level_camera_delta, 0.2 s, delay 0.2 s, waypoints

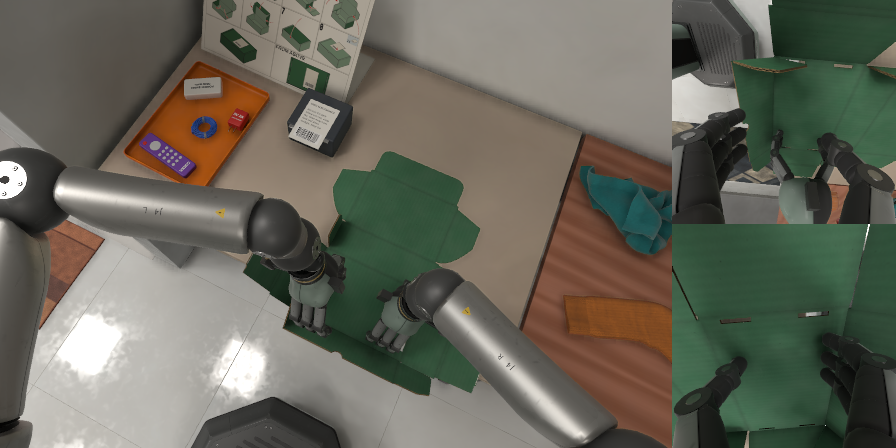R 132 920 152, -13 99 3, -43 -3 -90, 85, tips 0 -53 145, 23 51 147, 0 50 147, -23 51 147. L 3 817 165, 21 97 -14, 43 3 90, 86, tips 0 53 145, 23 -51 147, 0 -51 147, -23 -51 146. Base. Camera 942, 2 93 36, 100 -2 0

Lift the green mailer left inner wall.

R500510498500501501503t500498500i500503501m500500500r500500500 L531580527504500512501t500499500i500500500m500501500r500500500 B500500500
